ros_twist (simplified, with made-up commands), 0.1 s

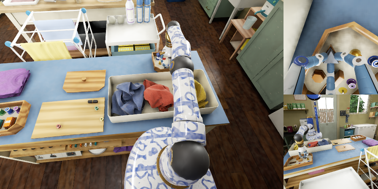R 677 -97 37, -15 1 -99, 99 -1 -15, 17, tips 0 -16 146, 15 9 146, -14 8 147. Base. Camera 9 144 738, 54 -5 -84, -10 -100 0

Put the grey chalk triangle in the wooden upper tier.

twist: {linear: {x: -0.001, y: 0.003, z: -0.010}, angular: {x: 0.00, y: 0.00, z: 0.00}}
gripper: {position: 0.002}
thumb: {thumb_x: 0.000, thumb_y: 0.000, thumb_z: 0.000}
index: {index_x: 0.000, index_y: 0.000, index_z: 0.000}
middle: {middle_x: 0.000, middle_y: 0.000, middle_z: 0.000}
cmd_vel: {linear: {x: 0.000, y: 0.000}, angular: {z: 0.00}}
